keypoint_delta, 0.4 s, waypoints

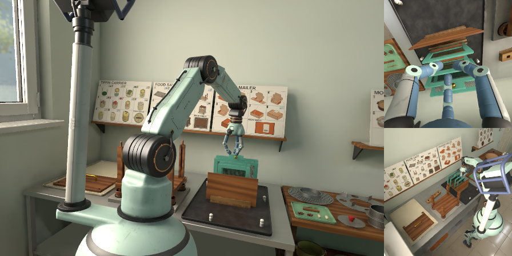R 226 270 1144, 0 100 1, -51 -1 86, 23, tips 0 -20 147, 17 10 146, -16 10 146. Base. Camera 533, 1 14 99, 100 -5 0

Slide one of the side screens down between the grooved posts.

R504529493513501510491499504t500500500i501500500m499500500 B500500500
